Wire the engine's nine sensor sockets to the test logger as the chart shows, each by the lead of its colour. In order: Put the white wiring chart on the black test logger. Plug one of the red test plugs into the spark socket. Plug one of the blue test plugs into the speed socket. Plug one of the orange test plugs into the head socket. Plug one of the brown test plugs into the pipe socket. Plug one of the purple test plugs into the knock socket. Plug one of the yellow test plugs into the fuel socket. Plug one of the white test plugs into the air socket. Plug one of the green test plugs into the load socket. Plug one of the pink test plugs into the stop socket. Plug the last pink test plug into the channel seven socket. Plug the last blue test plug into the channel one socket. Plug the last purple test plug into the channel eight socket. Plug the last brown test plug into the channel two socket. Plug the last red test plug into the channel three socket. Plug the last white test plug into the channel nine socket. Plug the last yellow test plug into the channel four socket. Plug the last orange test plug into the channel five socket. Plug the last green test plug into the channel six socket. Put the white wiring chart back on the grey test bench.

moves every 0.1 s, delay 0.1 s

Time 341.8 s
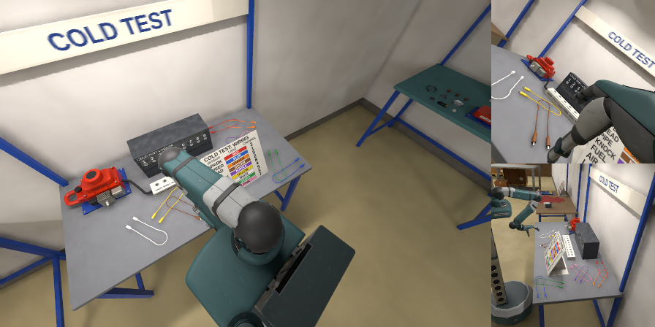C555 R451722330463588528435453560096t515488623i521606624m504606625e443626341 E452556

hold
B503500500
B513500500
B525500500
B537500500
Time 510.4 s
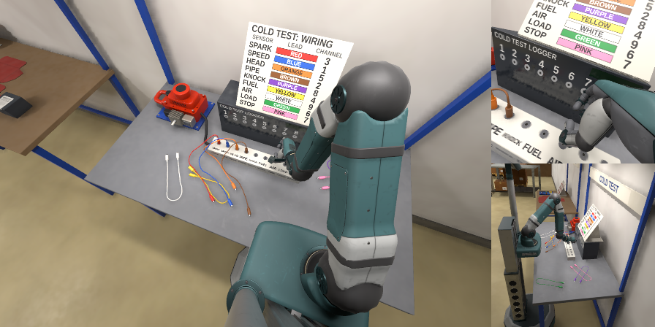C561 R536678365468591527533484593012t518528606i517566607m507544574e547550308 E521561

R531502493485485479500
R531502493484484480500
R531502493484482482500
R532502493484481484500
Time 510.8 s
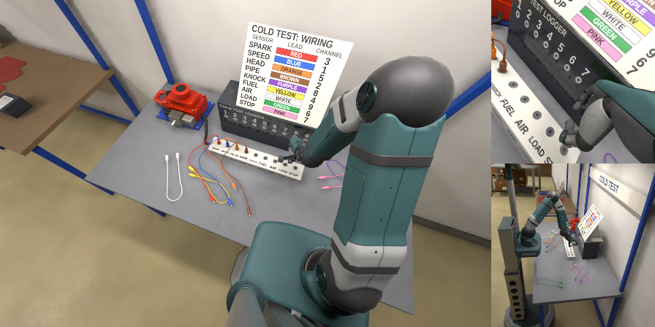C561 R550679361496600502508499600012t518528606i517566607m507544574e553544302 E521561

R533503493484480485500
R533503492484479487500
R533504491483479489500
R533504491483478491500
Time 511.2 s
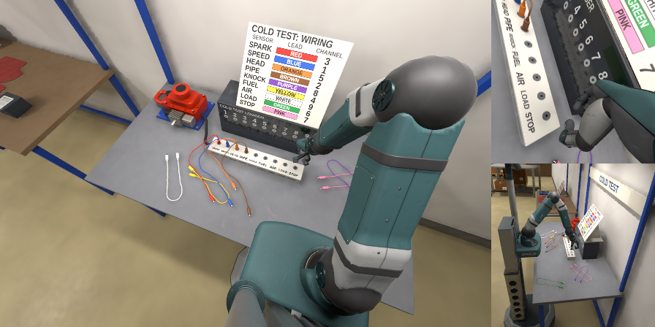C561 R564681357521596481481523595012t518528606i517566607m507544574e558544301 E521561

R534504492483477493500
R535504491483477495500
R535503491483477497500
R535503490484476500500
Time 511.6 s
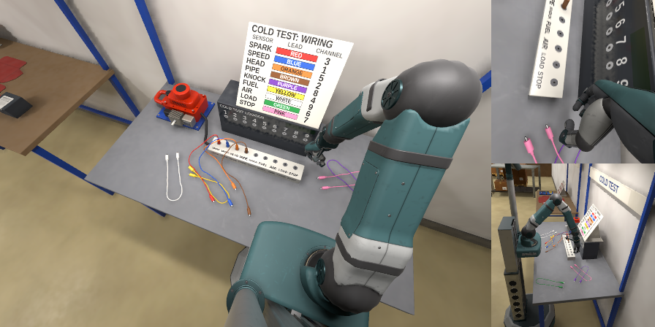C561 R578682353539586468455548576012t518528606i517566607m507544574e564547304 E521561

R535503490484476502500
R535504490485476504500
R535504489486476506500
R534503489486476509500
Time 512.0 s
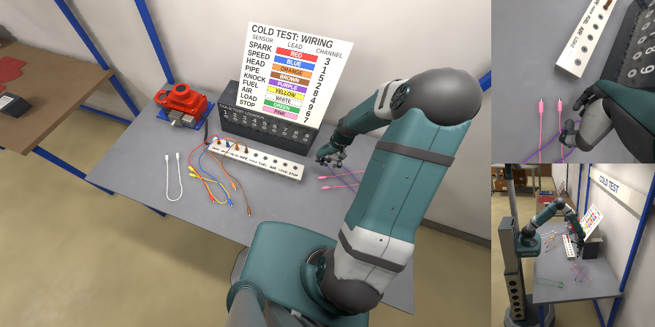C561 R594683348550579465433561542012t518528606i517566607m507544574e572553308 E521561

R534502490487477511500
R534503491489478513500
R534503490490478515500
R533502491491479517500
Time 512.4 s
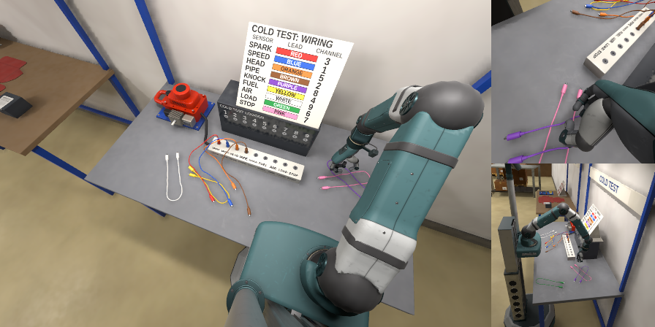C561 R609684343549581467415553504012t518528606i517566607m507544574e583561311 E521561

R534502491493480518500
R534503491494481519500
R534503491496482521500
R533503491498483522500
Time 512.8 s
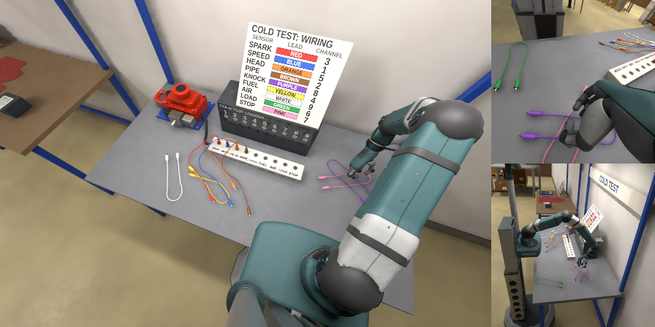C561 R625686339535589471408527473012t518528606i517566607m507544574e595572311 E521561

R525508491499487518500
R514518493500492512500
R505523497500496506500
R500523500
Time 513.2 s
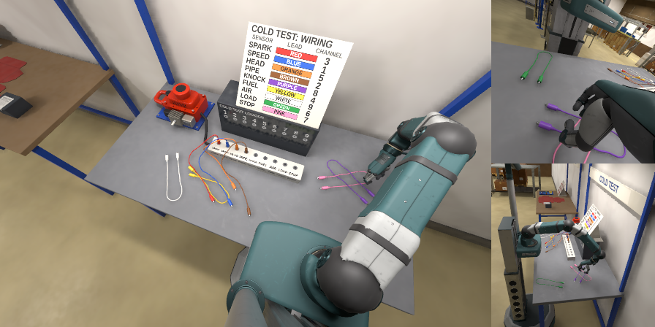C561 R635690334515595474411502455012t518528606i517566607m507544574e605586311 E521561

R498516501
R499508501
R500502501500500500500
R500500500
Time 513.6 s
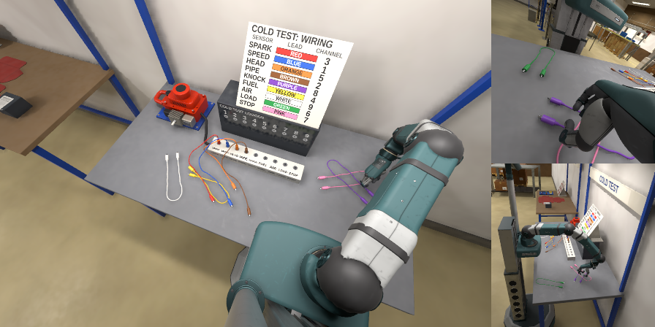C561 R635697334514596474411500454012t518528606i517566607m507544574e606592312 E521561

hold
R502504496500501500500
R506510491500503500500
R510516488500504500500
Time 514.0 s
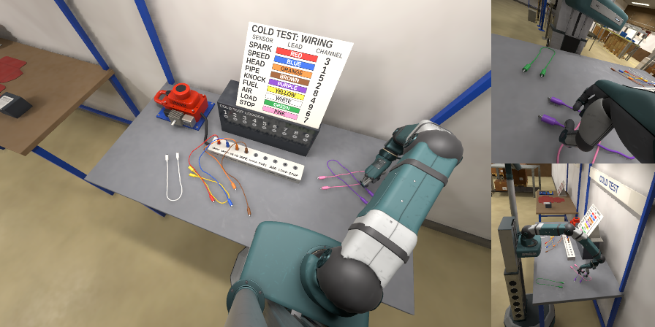C561 R636697334513596474411500454012t518528606i517566607m507544574e607593311 E521561

R511520488500504500500
R508522490500503500500
R504520495
R501514499
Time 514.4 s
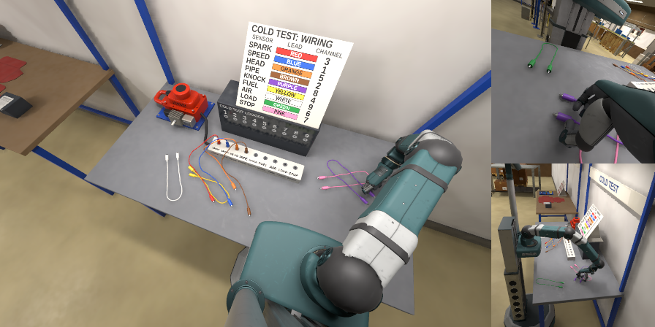C561 R640705329512596473409500459012t518528606i517566607m507544574e611599309 E521561

R499507500
hold
Rt499500500
hold
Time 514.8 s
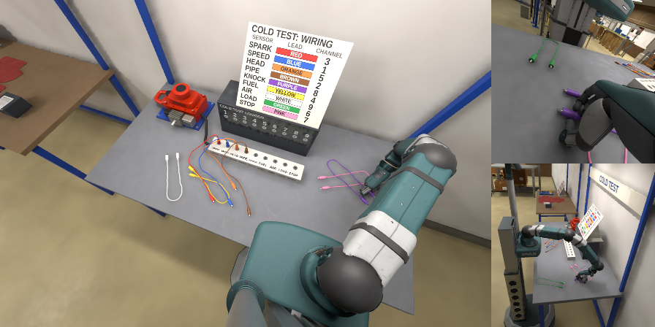C561 R640709328512596473409500459012t518528606i517566607m507544574e611602309 E521561

Rt499502500i500498500
Rt500504500i501495500
hold
Ri500495500
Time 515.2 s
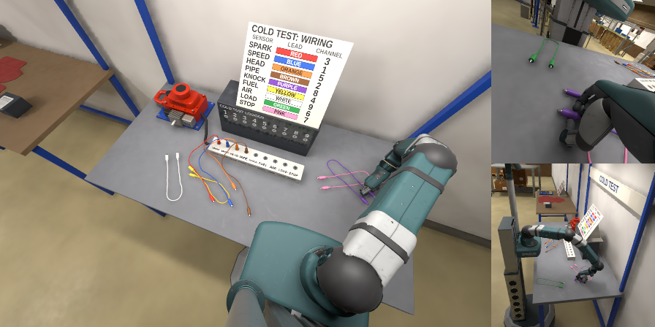C561 R640709328512596473409500459010t518529606i518565607m507544574e611602309 E521561

Rt500502500i500495500
hold
Rt499497500
Rt500502499i501497498m500500499
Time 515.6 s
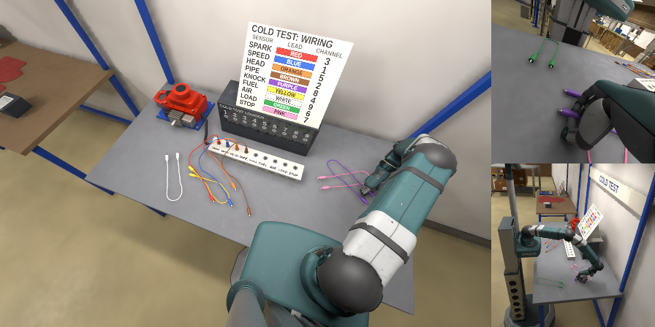C561 R640709328512596473409500459004t518532606i518559608m507544574e611602309 E521561

Rt501510496i502491495m500500497
R501500500t502516493i503487492
R501499500t502515493m500500497
R500497500i502488494m500500497
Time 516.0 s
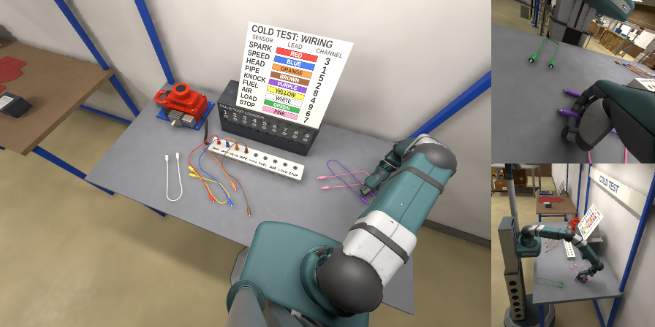C561 R640709328512596473409500459002t518534605i519557606m507544572e611602309 E521561

R500494500t501509496i502492497m500500497
R499491500t500506497i500494498m500500497
R500489500i496494497m500500497
R500487500m500500497
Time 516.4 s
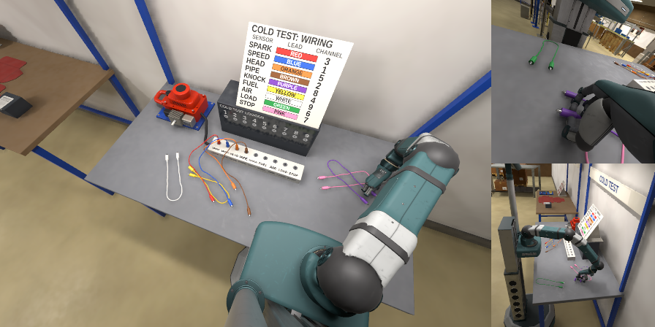C561 R640707328512596473409500459001t518534606i521557608m507544569e611600309 E521561

R500486500m500500497
R500490500
Rm500500497
hold
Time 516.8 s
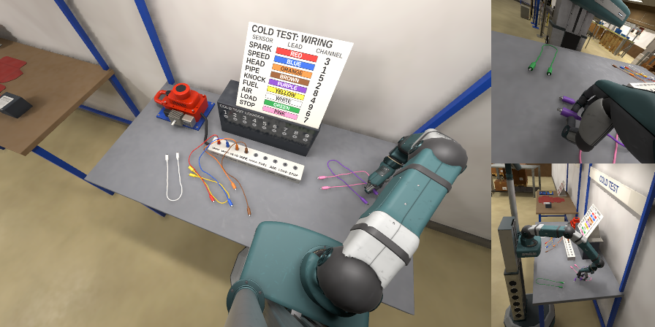C561 R640702329512596473409500459002t518534606i518557608m507544565e610596309 E521561

R500500500
Rt501507497m500501499
R500489500
R500475499501500499500
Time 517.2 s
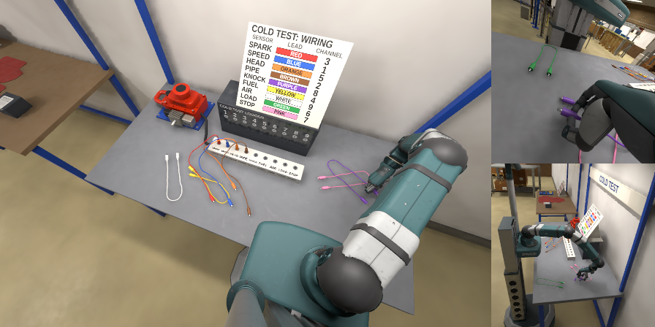C561 R640702328512596473409500459002t518534606i518557608m507544563e610596309 E521561

R500459496505500496500
R500445492509500492500
R501433488514500489500t501507496
R501426485517499486500t501508496i501492496
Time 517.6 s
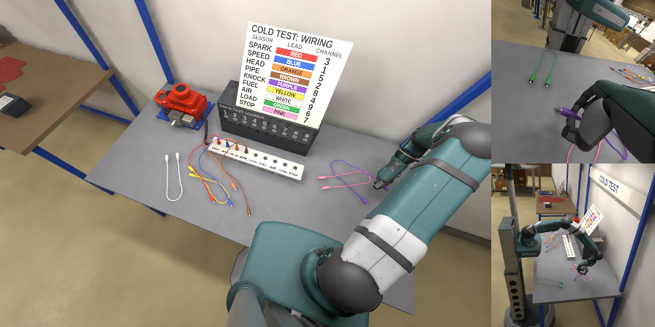C561 R640682327520596483409512460002t518534606i518557608m507545562e607577304 E521561

R501424484517499485500t501510495i502491495
R500424484514499487500t501511494i502489494
R501426483511499489500t502513493i503488493
R502426483509500491500t502515492i503486492
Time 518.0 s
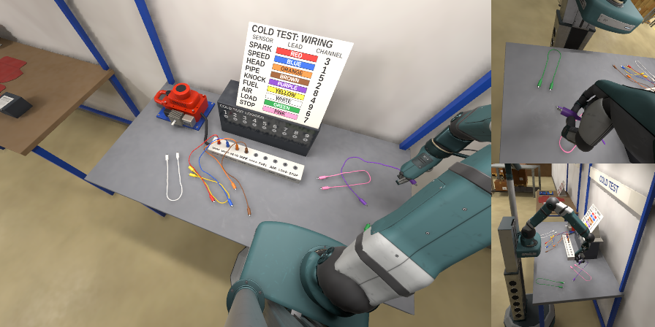C561 R641653322539592504415537463002t518534606i518557607m507545562e591544285 E521561

R502427483507500493500t502516491i503486491
R501428484505500494500
R501433485504501495500t501517491i503485491
R502438486503501496500
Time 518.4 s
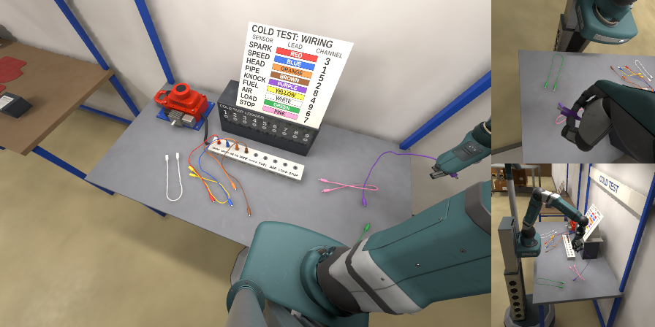C561 R642618314550585516421553469001t519535606i519557607m507545562e574530267 E521561

R502445488502500497500
R501451489502500498500
R498458491501500498500
R494464492501500499500
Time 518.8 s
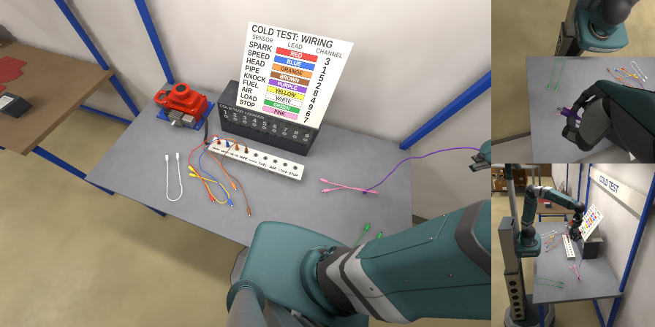C561 R643595308554582519423558471001t518535606i519557607m507545562e564527258 E521561

R487471494500498500500
R482477496499497501500t502514492i502486492
R476485499498496503500t502510495i502490495
R471493501497494504500t502508496i501492496
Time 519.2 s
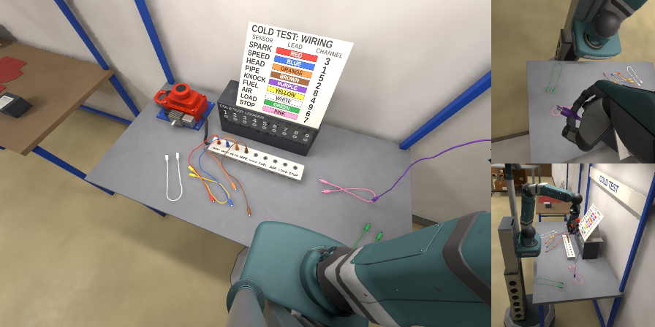C561 R637583306553582521424557469001t518535606i520557608m507545562e559526254 E521561

R466498502496493505500i500491496
R461499502495491505500t502511494i500489494
R455499502495489506500t501513493i501488493
R450499501494487506500t502514492i502486492
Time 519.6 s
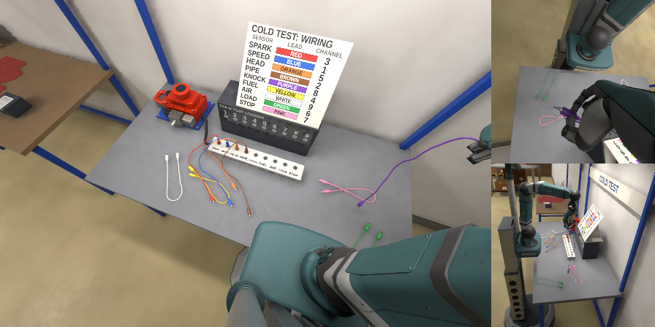C561 R620582307545587522425550457002t519534606i520557608m507545562e553525250 E521561

R445499501493484506500t502516491i501485490
R441500500492481506500t502517490i502484490
R439500499492478506500
R439501498492476505500
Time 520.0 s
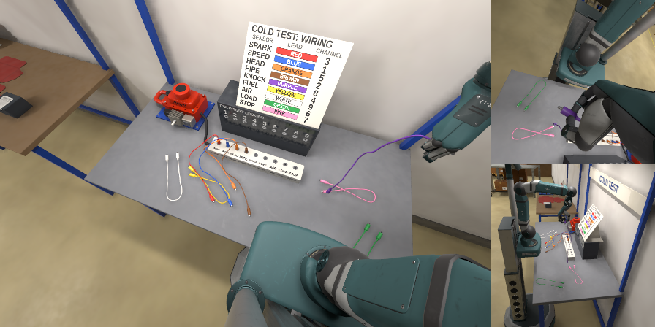C561 R594582308533592522435539435001t519535606i519557608m507545562e547526243 E521561

R440502497493474504500
R441502496494472503500
R445503496494471503500
R451503497495472502500
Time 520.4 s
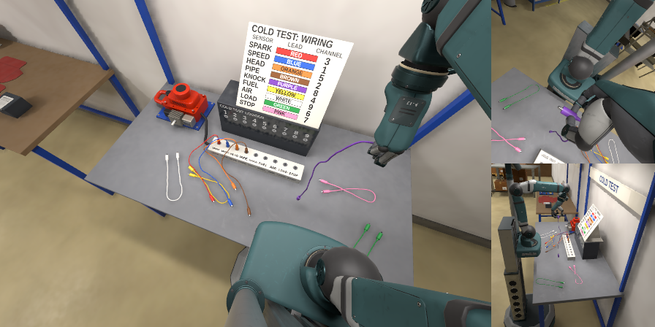C561 R565583308521595523464529411001t519535606i519557608m507545562e549527235 E521561

R456503498496474502500
R460503498497476501500
R466503498497479501500
R470503498498482501500
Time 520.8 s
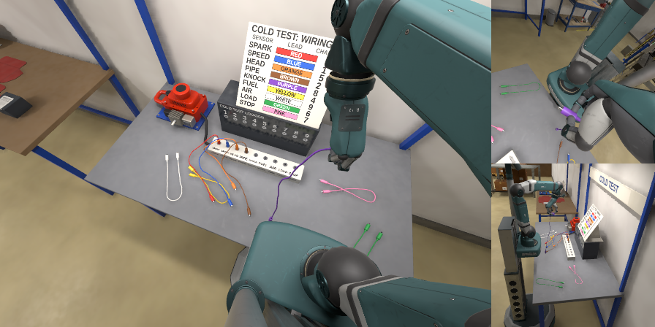C561 R544584306512596523499524403001t519535606i519557608m507545562e554527234 E521561

R475503499499485501500
R480503499499488501500
R485502500499491501500
R489502501500493501500
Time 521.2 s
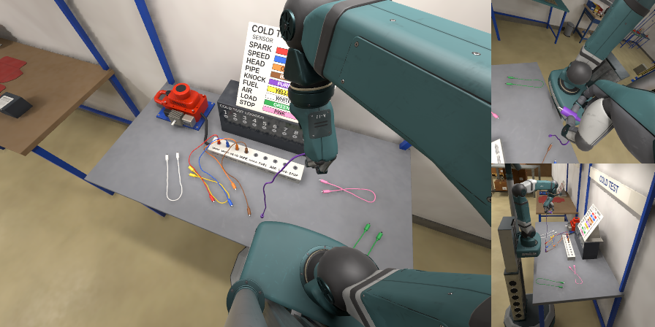C561 R533585305507597524519522404001t519535606i519557608m507545562e556526238 E521561

R494501501
Rt501514492i502487492
Rt501510495i502490495
Rt501507496i501493496
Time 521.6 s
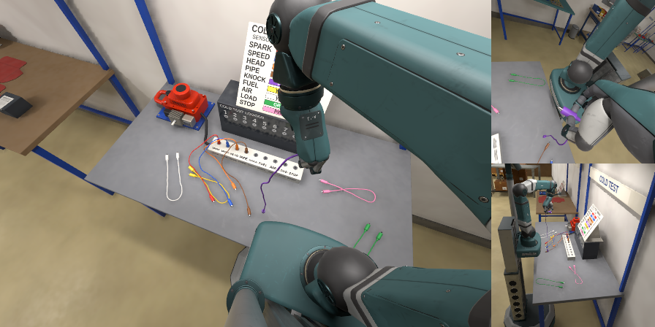C561 R530585305506597524523522405001t519535606i520557608m507545562e556526239 E521561

R501500500i500492496
hold
hold
hold
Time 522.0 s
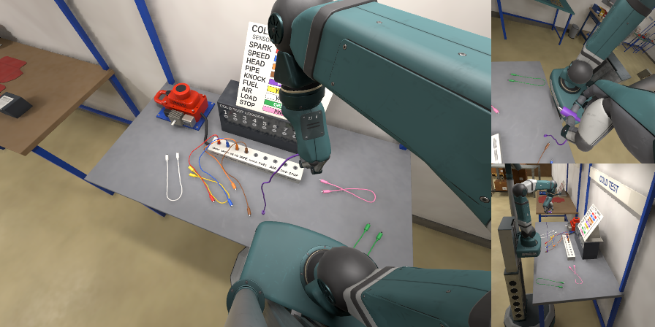C561 R530585305506597524523522405002t519534606i519557608m507545562e556526239 E521561

R500509500
R500519501
R497529504501501500500
R494537510504502501500t500510496i501491495
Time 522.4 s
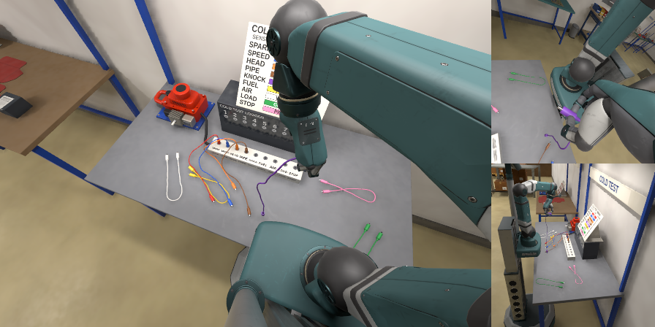C561 R530591305506597524523522405002t519534606i519557608m507545562e556526239 E521561

R488542521509504502500t501511495i502489494
R484543530513507503500t501513494i502488493
R483538532514509504500t501515492i502486491
R484532530515510505500t502516491i500484489
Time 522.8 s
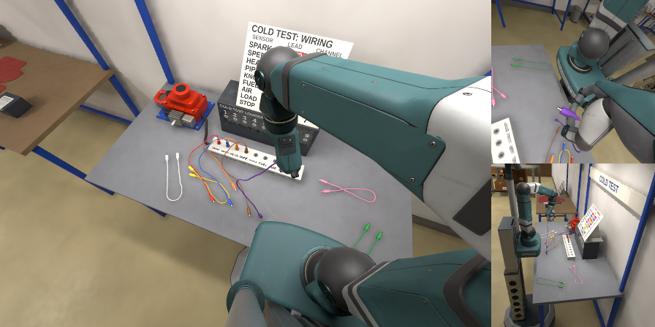C561 R525607314506594534517533407002t519534606i522557608m507545562e553526246 E521561

R485529528517512506500t502517490
R486528527519514508500
R488528526519515509500i503485490
R488529525519515511500
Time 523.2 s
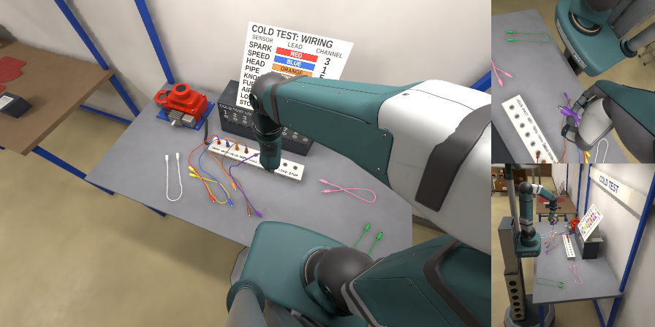C561 R518620327507584554497555416001t519535606i519556608m507545562e550525251 E521561

R488529524520516512500
R488528523519517514500
R489526521518516515500
R489525520518515516500
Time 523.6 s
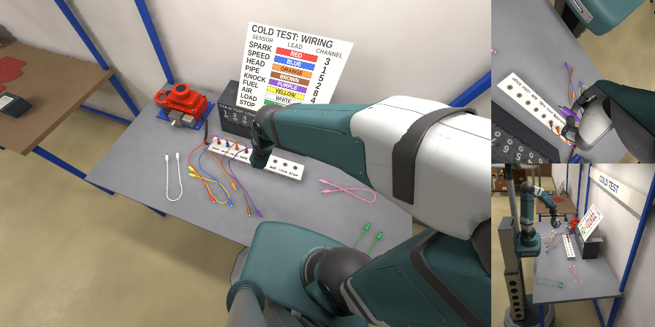C561 R513634340510565575465573441001t519535606i519557608m507545562e548526255 E521561

R489525520517515517500
R490525521516515518500
R491524521516515519500
R492524521515514520500
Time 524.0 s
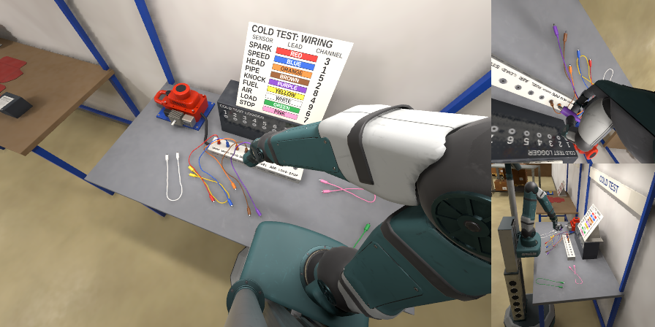C561 R510644350515549586437572470001t519535606i519557608m507545562e544527263 E521561

R494523520515513520500
R496521520514512520500
R498520520513512521500
R499519521513511521500
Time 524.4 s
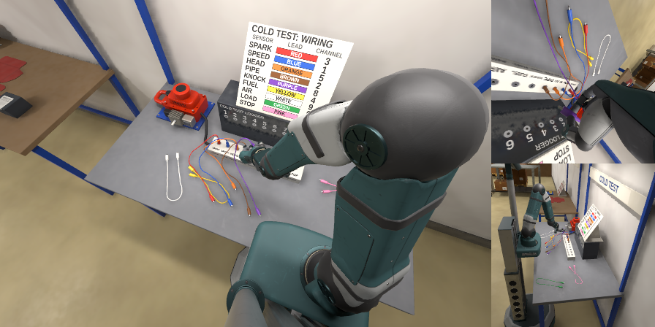C561 R508653359520536591415553498001t519535606i519557608m507545562e536533280 E521561

R501518521513510520500
R504517521513510520500
R507518521514509521500
R508520521514508522500
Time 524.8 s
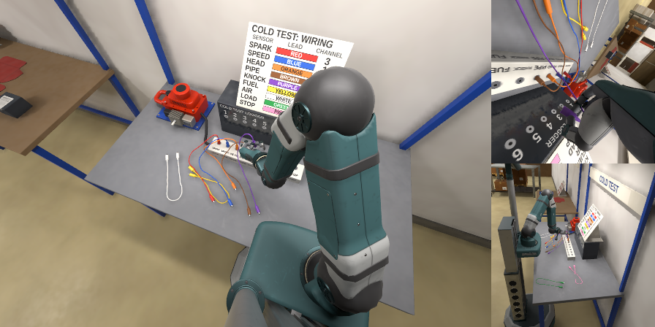C561 R509660368525526593405524519001t519535606i519557608m507545562e529546300 E521561

R507528519512507519500
R506535515510505515500
R504540508506502508500
R501541502
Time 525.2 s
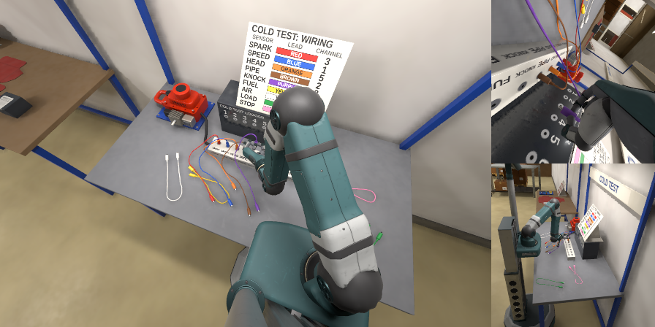C561 R512673375528518594405496529001t519535606i519556608m507545562e525569318 E521561

R500533499501500501500
R500523499t501513494i502488493
R500512500t501511495i502489494
Rt501507497i501493496
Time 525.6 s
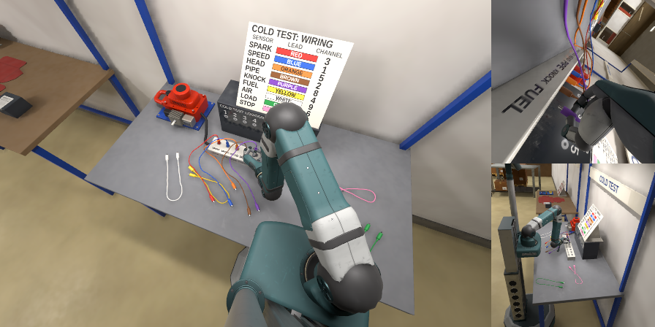C561 R512686375528517594405494530001t519535606i518557608m507545562e523585325 E521561

hold
Rt501508496i498492495
hold
hold
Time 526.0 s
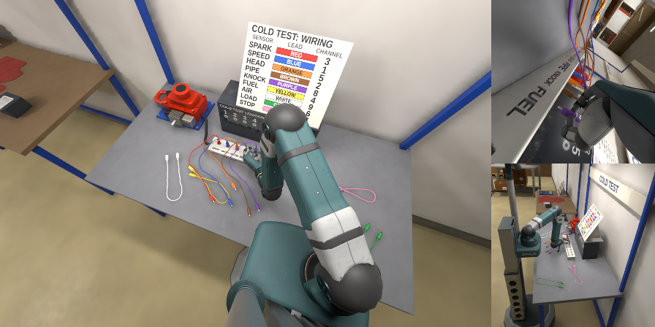C561 R512686375528517594405494529002t519534607i519557608m507545562e523586325 E521561

R500500500
R499502500
R499505501
R499506501
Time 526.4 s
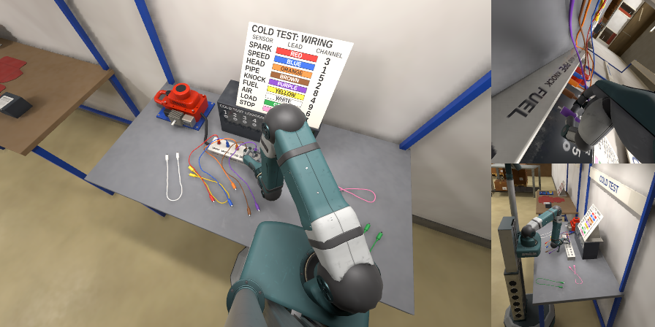C561 R512686375528517594405494529002t519534606i519557608m507545562e523586325 E521561

R500506500
R501504499
R502502498
R502502498
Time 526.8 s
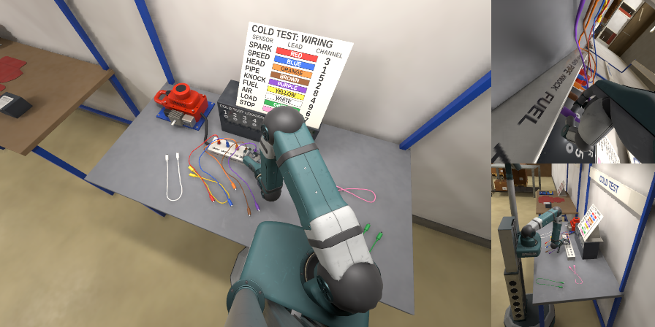C561 R512689375528517594405494529002t519534606i519557608m507545562e522589326 E521561

R502503498
R502504498t501510495i502490494
R502505498t501512494i502489493
R502507499t501513493i502487492
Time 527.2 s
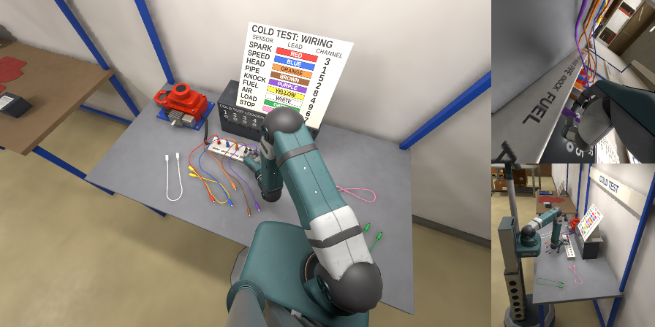C561 R513689375528517594405494530002t519535606i520557608m507545562e523589327 E521561

R502508500t502514493i501484490
R502508500t503515492i502482488
R501508500i504483489
R501509500t503515491
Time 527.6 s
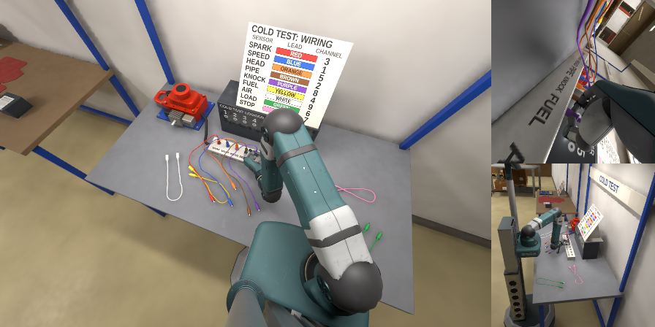C561 R513690375528517594405493530001t517535605i518558608m507545562e522591327 E521561

R501510501
R501510501
R502509501499500499500
R502509500
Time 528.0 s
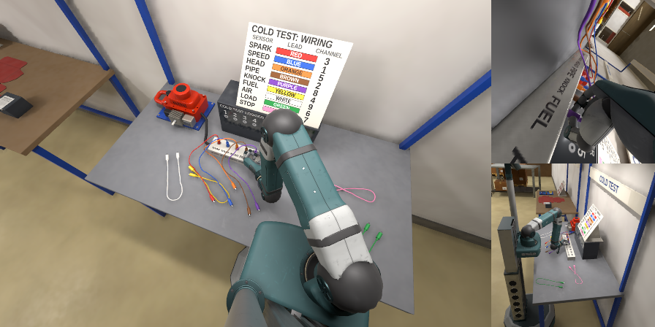C561 R513691375528517594405493530001t515536605i518558608m507545562e522592328 E521561

hold
hold
R502506501
R502502501
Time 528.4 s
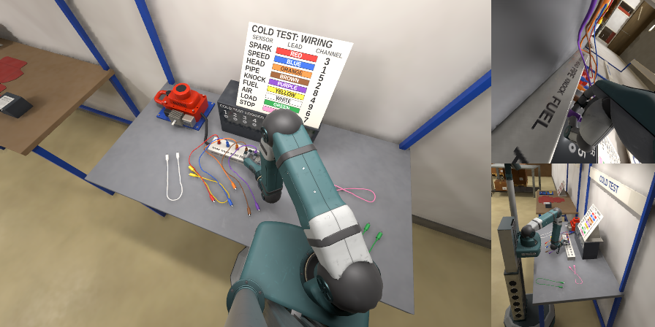C561 R513691375528517594405493530001t516536605i518558608m507545562e522592328 E521561

R502499501
R502496501
R501494501
R500493500t501514493i503485491
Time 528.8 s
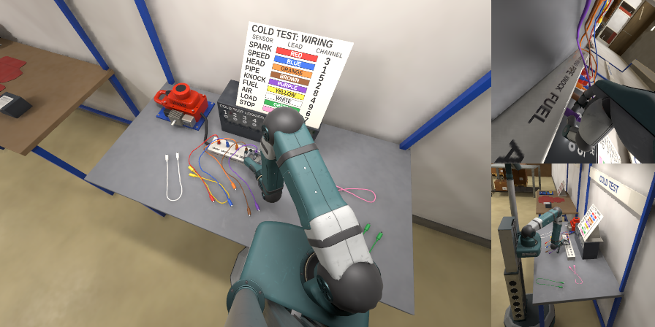C561 R513689374528518594405494530001t518535605i518558608m507545562e523590326 E521561

R500495499t500510496i502489494
R500498500t500507497i501492496
hold
hold
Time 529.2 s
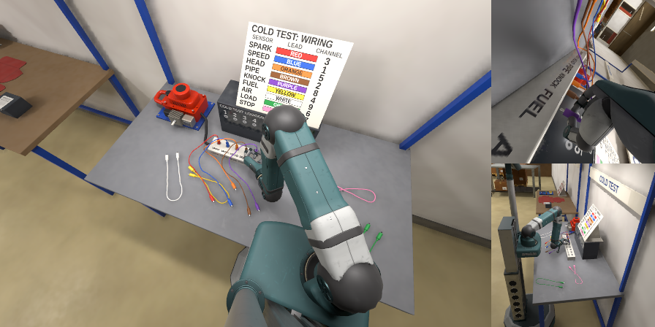C561 R513688374528518594405494530001t516535606i518558608m507545562e523588326 E521561

R500499502490501502500
R500499503480503503500
R501501502478503503500t502508496i502491495
R501504502482503503500t502510495i502489494
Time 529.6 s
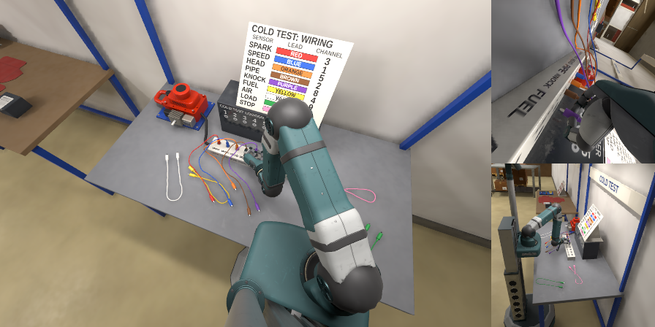C561 R513688375530535589406497533001t516535606i518558608m507545562e524581324 E521561

R500505502489502502500t502512494i502488493
R500504501t502513493i503486492
R501504500i503487493
R501504499t502508496i502491495
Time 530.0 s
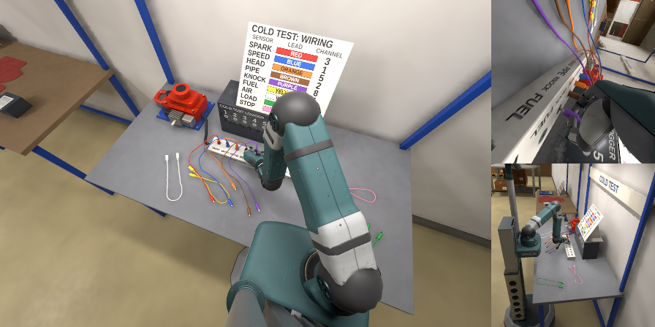C561 R513691375531547583406500535001t516535605i518557608m507545562e525574321 E521561

Ri502492496
Ri502491495
Rt503510495i502490494
Rt503512494i502488493
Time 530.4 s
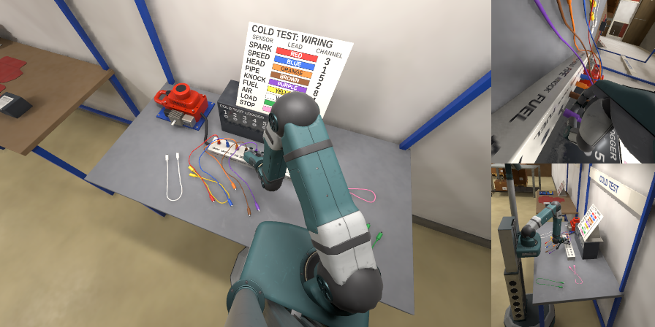C561 R513691375531547583406500535001t516535606i519557608m507545562e525575322 E521561

Rt503514492i502486491
R500501499t503516491i502484490
R500501496
R500502496
